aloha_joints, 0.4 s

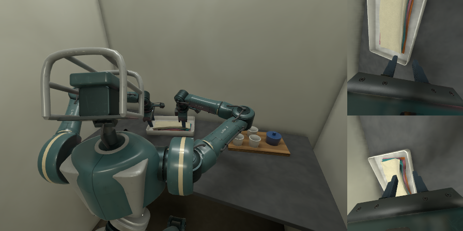R joints 102 45 -91 109 -98 85 -27, 500 -174 111, 36 0 -93, -93 -2 -36, 40. L joints 115 18 -106 98 91 -75 -10, 496 23 109, 37 0 -93, -93 0 -37, 40. Torso joints 252. Base. Camera -341 -263 635, 86 15 -49, 14 -99 -6
[2.003, 0.308, -1.843, 1.712, 1.590, -1.315, -0.175, 0.37, 1.788, 0.789, -1.586, 1.903, -1.711, 1.487, -0.468, 0.37, 0.252, 0.000, 0.000, 0.000]

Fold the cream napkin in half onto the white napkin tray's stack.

[2.046, 0.363, -1.774, 1.813, 1.847, -1.429, -0.173, 0.52, 1.838, 0.792, -1.536, 1.983, -1.446, 1.647, -0.394, 0.52, 0.252, 0.000, 0.000, 0.000]
